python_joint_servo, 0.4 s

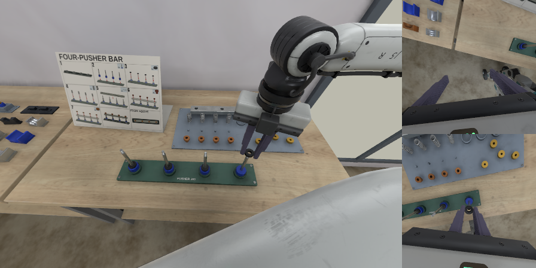R joints 111 64 -97 137 -75 91 -65, 301 -228 146, 0 0 -100, -67 -74 0, 25. L joints -12 118 22 97 118 -94 17, 392 443 257, 0 0 -100, 0 -100 0, 128. Torso joints 382. Base. Head -20 50. Camera 142 -26 479, 60 -22 -77, -34 -94 0
right.servo_j([1.936, 1.113, -1.688, 2.399, -1.310, 1.593, -1.129])
right.gripper.move(0.025)
left.servo_j([-0.215, 2.060, 0.392, 1.693, 2.064, -1.645, 0.291])
left.gripper.move(0.128)
torso.move(0.382)
base.move(0.000, 0.000, 0.000)
head.move(-0.349, 0.871)

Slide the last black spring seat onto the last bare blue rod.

right.servo_j([1.876, 1.120, -1.722, 2.416, -1.394, 1.551, -1.123])
right.gripper.move(0.000)
head.move(-0.347, 0.871)
